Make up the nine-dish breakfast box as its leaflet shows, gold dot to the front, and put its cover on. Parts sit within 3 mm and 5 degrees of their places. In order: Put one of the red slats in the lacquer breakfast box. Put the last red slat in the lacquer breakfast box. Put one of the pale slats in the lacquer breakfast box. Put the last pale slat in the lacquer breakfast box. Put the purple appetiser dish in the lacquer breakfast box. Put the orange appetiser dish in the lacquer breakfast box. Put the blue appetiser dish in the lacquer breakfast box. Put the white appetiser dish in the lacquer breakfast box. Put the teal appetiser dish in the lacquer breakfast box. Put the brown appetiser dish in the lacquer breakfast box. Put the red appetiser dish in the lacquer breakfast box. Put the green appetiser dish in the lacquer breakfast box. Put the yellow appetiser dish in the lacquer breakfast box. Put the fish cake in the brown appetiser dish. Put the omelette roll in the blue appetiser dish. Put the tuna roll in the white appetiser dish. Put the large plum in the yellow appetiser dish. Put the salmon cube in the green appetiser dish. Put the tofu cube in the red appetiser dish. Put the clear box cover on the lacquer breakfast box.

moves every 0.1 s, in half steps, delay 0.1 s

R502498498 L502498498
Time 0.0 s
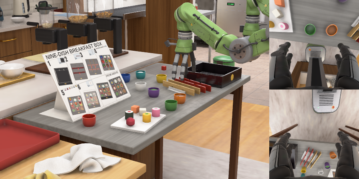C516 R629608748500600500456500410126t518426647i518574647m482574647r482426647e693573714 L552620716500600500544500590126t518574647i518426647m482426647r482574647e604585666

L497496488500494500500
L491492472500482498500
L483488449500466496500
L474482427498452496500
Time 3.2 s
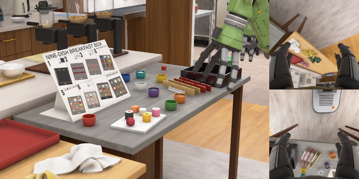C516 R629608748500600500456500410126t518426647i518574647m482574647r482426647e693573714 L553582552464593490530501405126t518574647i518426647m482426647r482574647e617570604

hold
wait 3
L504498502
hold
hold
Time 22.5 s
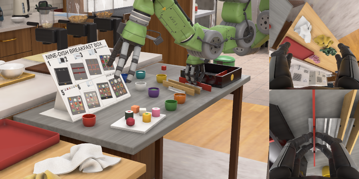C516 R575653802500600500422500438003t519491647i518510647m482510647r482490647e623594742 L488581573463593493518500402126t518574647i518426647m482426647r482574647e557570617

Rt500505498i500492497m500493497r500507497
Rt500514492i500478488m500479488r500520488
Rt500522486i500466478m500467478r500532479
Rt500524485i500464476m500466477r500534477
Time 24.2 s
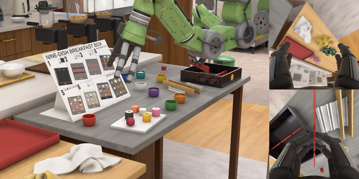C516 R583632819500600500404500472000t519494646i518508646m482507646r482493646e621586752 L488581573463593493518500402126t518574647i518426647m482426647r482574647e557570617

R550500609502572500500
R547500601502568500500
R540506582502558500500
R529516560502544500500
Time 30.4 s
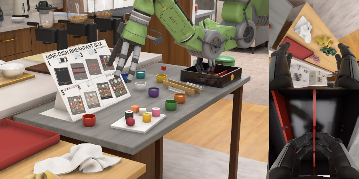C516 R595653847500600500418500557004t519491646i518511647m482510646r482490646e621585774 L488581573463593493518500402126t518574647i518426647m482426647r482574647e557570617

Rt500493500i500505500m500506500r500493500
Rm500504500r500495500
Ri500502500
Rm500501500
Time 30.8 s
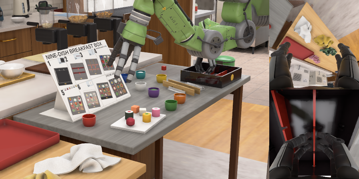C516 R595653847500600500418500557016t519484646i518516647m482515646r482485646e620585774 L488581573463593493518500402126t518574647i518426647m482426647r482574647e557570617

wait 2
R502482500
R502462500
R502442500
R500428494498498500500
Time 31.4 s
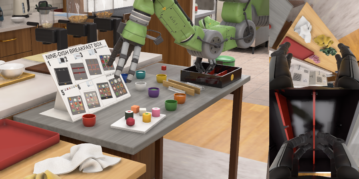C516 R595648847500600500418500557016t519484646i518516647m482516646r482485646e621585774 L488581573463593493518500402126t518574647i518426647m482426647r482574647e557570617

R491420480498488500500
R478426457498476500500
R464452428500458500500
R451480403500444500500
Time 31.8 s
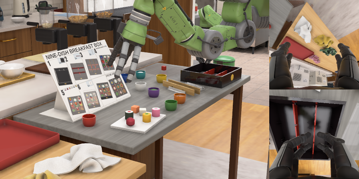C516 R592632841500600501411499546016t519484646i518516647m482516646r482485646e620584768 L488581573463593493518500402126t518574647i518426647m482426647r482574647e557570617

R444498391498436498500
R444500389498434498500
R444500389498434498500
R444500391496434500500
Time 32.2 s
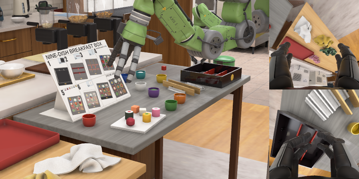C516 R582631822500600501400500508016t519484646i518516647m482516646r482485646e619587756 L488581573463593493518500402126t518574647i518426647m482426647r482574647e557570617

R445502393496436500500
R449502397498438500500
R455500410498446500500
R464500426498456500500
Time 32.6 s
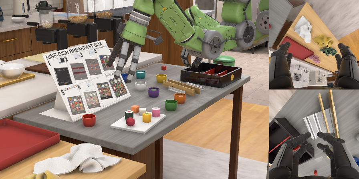C516 R570631799500600501407501462016t519484646i518516647m482516646r482485646e620589743 L488581573463593493518500402126t518574647i518426647m482426647r482574647e557570617

R475500449498468500500
R484500467498480502500
R493500484498490502500
hold
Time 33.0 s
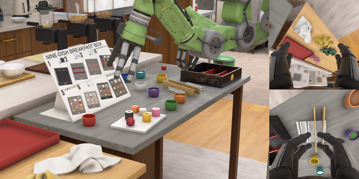C516 R563631787500600501420500441016t519484646i518516647m482516646r482485646e620589739 L488581573463593493518500402126t518574647i518426647m482426647r482574647e557570617

hold
hold
Re500482500
hold
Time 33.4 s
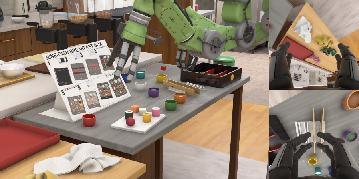C516 R563631786500600500421500439016t519484646i518516647m482516646r482485646e620588738 L488581573463593493518500402126t518574647i518426647m482426647r482574647e557570617

hold
R500516504e500502502
R495536510500498500500e496506504
R493556516
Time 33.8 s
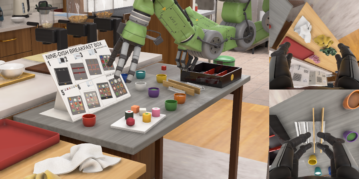C516 R563632787500600500421500439016t519484646i518516647m482516646r482485646e620588738 L488581573463593493518500402126t518574647i518426647m482426647r482574647e557570617

R491566520500498500500
R493564516
R495556510502498502500
R500544504502498502500
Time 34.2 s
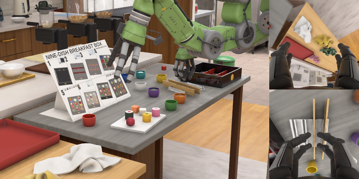C516 R560647790501600499421500438016t519484646i518516647m482516646r482485646e618593740 L488581573463593493518500402126t518574647i518426647m482426647r482574647e557570617

R502532500
R502516500
hold
hold
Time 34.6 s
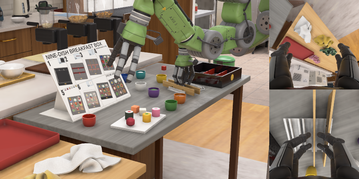C516 R560653791500600500422500438016t519484646i518516647m482516646r482485646e618594740 L488581573463593493518500402126t518574647i518426647m482426647r482574647e557570617

hold
Rt500504500i500495500m500496500r500504500
hold
Rt500504500i500495500m500496500r500504500
Rt500504500i500494499m500496500r500504500
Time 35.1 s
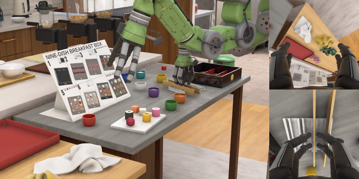C516 R560653791500600500422500438009t519488646i518512647m482513646r482487646e618594740 L488581573463593493518500402126t518574647i518426647m482426647r482574647e557570617

Rt500504500i500495500m500496500r500504500
Rt500504500i500495500m500496500r500504500
Rt500502500i500501500m500495500r500505500
Rt500499500i500500499m500498500r500499500
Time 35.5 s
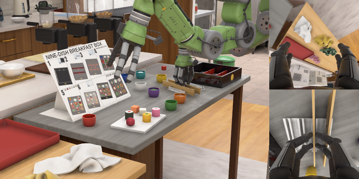C516 R560653791500600500422500438003t519491646i518509647m482510647r482490647e618594740 L488581573463593493518500402126t518574647i518426647m482426647r482574647e557570617

Rt500509496i500485493m500487494r500513494
Rt500518490i500471484m500474485r500526485
Rt500525485i500464477m500466477r500535476
Rr500534477
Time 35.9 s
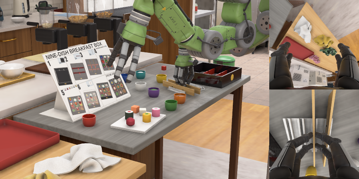C516 R560653791500600500422500438000t519492646i518508646m482507646r482492646e618594740 L488581573463593493518500402126t518574647i518426647m482426647r482574647e557570617

Ri500466478
Rm500468479r500533478
hold
R504500500
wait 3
R502480500
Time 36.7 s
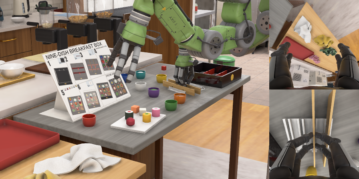C516 R560653791500600500422500438000t519493645i518507646m482507646r482492646e618594740 L488581573463593493518500402126t518574647i518426647m482426647r482574647e557570617

R502460502
R504438502
R508424504500498500500
R523422523500492500500
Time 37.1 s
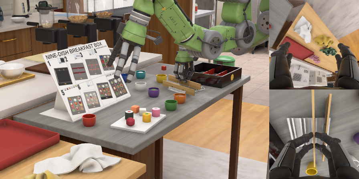C516 R560645791500600500422500438000t519493645i518507646m482507646r482492646e618592740 L488581573463593493518500402126t518574647i518426647m482426647r482574647e557570617

R542430546498484500500
R562458571498476498500
R577484590500470498500
R585498599500468498500
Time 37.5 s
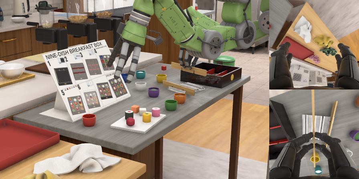C516 R568632800499600500429500429000t519493645i518507646m482507646r482492646e619586744 L488581573463593493518500402126t518574647i518426647m482426647r482574647e557570617

R587500599500466500500
R585500597502466500500
R581500590502468500500
R570506578502474498500
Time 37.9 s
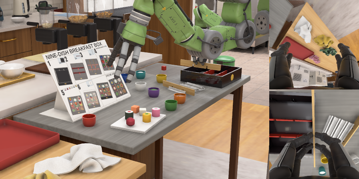C516 R588632823499600499451499413000t519493645i518507646m482507646r482492646e623582757 L488581573463593493518500402126t518574647i518426647m482426647r482574647e557570617

R555516559502480498500
R532524536502488500500
R513528513
R504518500
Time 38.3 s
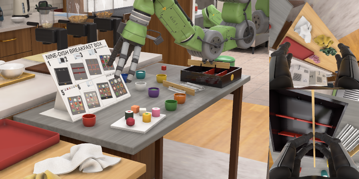C516 R597636834499600499462499407000t519493645i518507646m482507646r482492646e624581762 L488581573463593493518500402126t518574647i518426647m482426647r482574647e557570617

hold
hold
R500500500
hold
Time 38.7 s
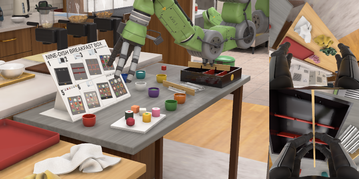C516 R597637833500600500462500407000t519493645i518507646m482507646r482492646e624582762 L488581573463593493518500402126t518574647i518426647m482426647r482574647e557570617

hold
R500502500500498500500
R500506500
R500510498500500500500
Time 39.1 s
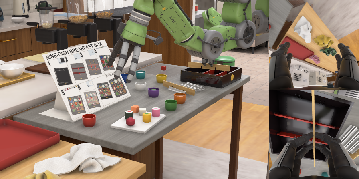C516 R597638834500600500463500407000t519493645i518507646m482507646r482492646e624582762 L488581573463593493518500402126t518574647i518426647m482426647r482574647e557570617

R502514498500504500500
R502518498500514500500
R500518498500524500500i500467479m500468478
R500518498500530500500
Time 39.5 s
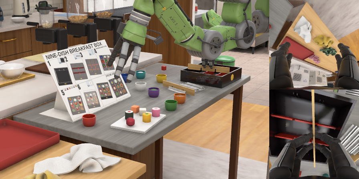C516 R597641834500600500459500409000t519493645i518507646m482507646r482492646e624583762 L488581573463593493518500402126t518574647i518426647m482426647r482574647e557570617

R500518498500530500500
R500516498500520500500
R498514498
R500510498
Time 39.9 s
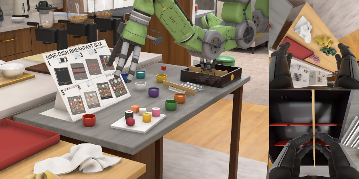C516 R597645833500600499442500419000t519493645i518507646m482507645r482492646e624586762 L488581573463593493518500402126t518574647i518426647m482426647r482574647e557570617

R500506500
R502504502
R504502504
R506500504
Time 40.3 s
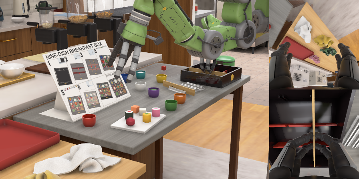C516 R597646833500600499442500419000t519493645i518507646m482507645r482492646e624586762 L488581573463593493518500402126t518574647i518426647m482426647r482574647e557570617

R506502506
R506500504
R508498502
R506498500
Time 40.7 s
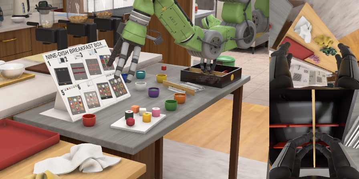C516 R597647834500600499442499419000t519493645i518507646m482507645r482492646e624586762 L488581573463593493518500402126t518574647i518426647m482426647r482574647e557570617

R502500498
hold
R500500496
R498500494
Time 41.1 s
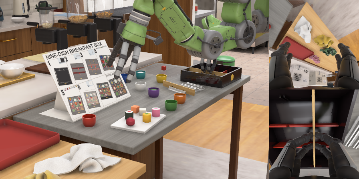C516 R597647834500600499442500419000t519493645i518507646m482507645r482492646e624586762 L488581573463593493518500402126t518574647i518426647m482426647r482574647e557570617

hold
R500502500
R502504502
R504504502
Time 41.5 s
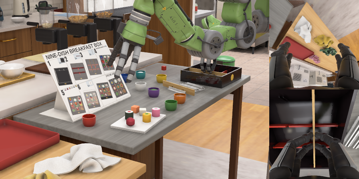C516 R597647833500600499442500419000t519493645i518507646m482507645r482492646e624586762 L488581573463593493518500402126t518574647i518426647m482426647r482574647e557570617

hold
R502502500
hold
hold
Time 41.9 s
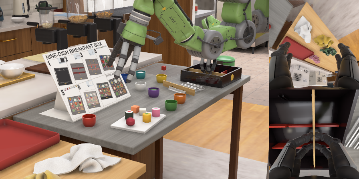C516 R597648834500600499442500419000t519493645i518507646m482507645r482492646e624586762 L488581573463593493518500402126t518574647i518426647m482426647r482574647e557570617

hold
R502508498
R502518498
R502522500
R502518500
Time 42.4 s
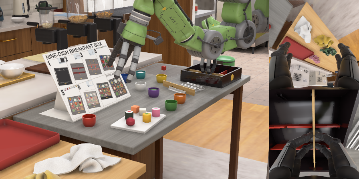C516 R597650833500600499442500419000t519493645i518507646m482507645r482492646e624587762 L488581573463593493518500402126t518574647i518426647m482426647r482574647e557570617

R502510500
hold
hold
Rt500518490i500474486m500475485r500526485
Rt500506497i500491496m500491496r500510496
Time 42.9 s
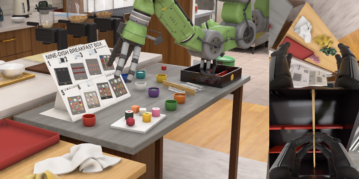C516 R597653834500600499442500419000t519493645i518507646m482507645r482492646e624588762 L488581573463593493518500402126t518574647i518426647m482426647r482574647e557570617

R502500500t500499500i500501500m500501500r500499500
Rt500499500m500501500r500499500
Rt500498500i500501500m500501500r500498500
Rt500498500i500501500m500501500r500498500
Rt500495500i500505500m500505500r500495500
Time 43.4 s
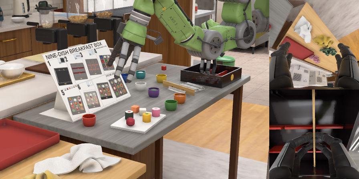C516 R597653834500600499442500419004t519490646i518510647m482510646r482490646e624588762 L488581573463593493518500402126t518574647i518426647m482426647r482574647e557570617

Rt500495501i500506500m500506500r500495500
hold
hold
Rt500499500i500501500
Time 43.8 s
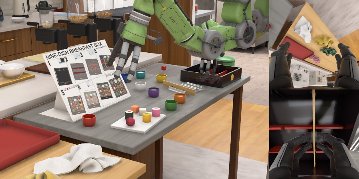C516 R597653834500600499442500419015t519485647i518516647m482516646r482485646e624588762 L488581573463593493518500402126t518574647i518426647m482426647r482574647e557570617

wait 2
R502482500t500499500e500488500 Le500502500
R502464500
R500444498
R498432494500502500500
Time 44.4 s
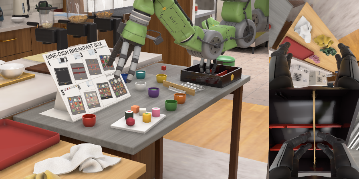C516 R597648834500600500442500419016t519484646i518516647m482516646r482485646e624585762 L488581573463593493518500402126t518574647i518426647m482426647r482574647e557570617

R487422481500504500500
R474426463498506500500
R453452437498510500500
R436478417498512500500
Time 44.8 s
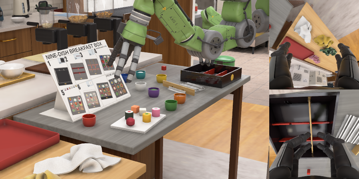C516 R593633829500600500439500421016t519484646i518516647m482516646r482485646e623582757 L488581573463593493518500402126t518574647i518426647m482426647r482574647e557570617

R429494404498514500500
R427498404500516500500
R427502404498516500500
R427500404498514500500
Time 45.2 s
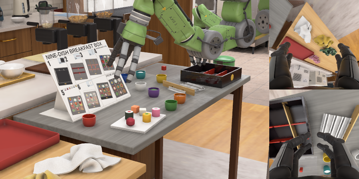C516 R580631811500600501432501427016t519484646i518516647m482516646r482485646e621585748 L488581573463593493518500402126t518574647i518426647m482426647r482574647e557570617

R431500406498514500500
R433500410498514502500
R442500421498512502500
R453500435498510502500
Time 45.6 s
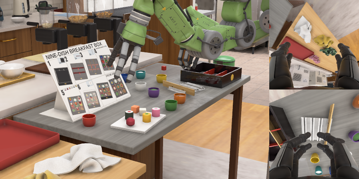C516 R564631792501600501425501434016t519484646i518516647m482516646r482485646e619587741 L488581573463593493518500402126t518574647i518426647m482426647r482574647e557570617

R468500456498508502500
R479500471
R491500486498502500500
hold
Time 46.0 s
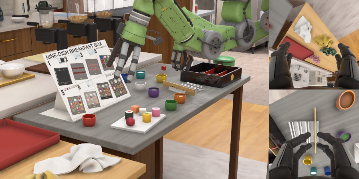C516 R556631781500600500421500439016t519484646i518516647m482516646r482485646e616588738 L488581573463593493518500402126t518574647i518426647m482426647r482574647e557570617

hold
hold
R500516504e502500500 Le500502500
R497534510
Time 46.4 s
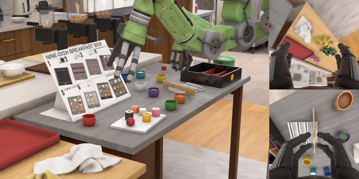C516 R555632781500600500421500439016t519484646i518516647m482516646r482485646e616588738 L488581573463593493518500402126t518574647i518426647m482426647r482574647e557570617

R493554516500498502500
R489566519
R491566516502498502500
R495556510
